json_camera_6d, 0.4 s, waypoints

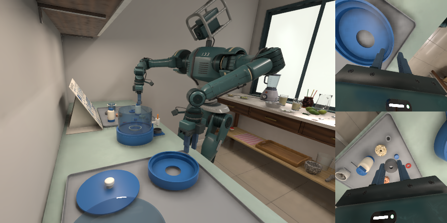R -198 -68 1139, -6 96 29, 11 29 -95, 33. L 92 147 658, -6 96 28, 74 -15 65, 36. Base. Camera 407, 6 -96 -28
{"right": {"position": [-0.198, -0.068, 1.139], "rotation": [0.993, 0.021, 0.120, 0.108, 0.293, -0.950], "gripper": 0.033}, "left": {"position": [0.092, 0.147, 0.658], "rotation": [-0.667, -0.245, 0.703, 0.743, -0.147, 0.653], "gripper": 0.036}, "base": [0.000, 0.000, 0.000]}

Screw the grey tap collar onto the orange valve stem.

{"right": {"position": [-0.117, -0.038, 1.016], "rotation": [0.902, -0.078, 0.424, 0.428, 0.276, -0.860], "gripper": 0.000}, "left": {"position": [0.092, 0.147, 0.658], "rotation": [-0.667, -0.246, 0.703, 0.743, -0.147, 0.653], "gripper": 0.036}, "base": [0.000, 0.000, 0.000]}
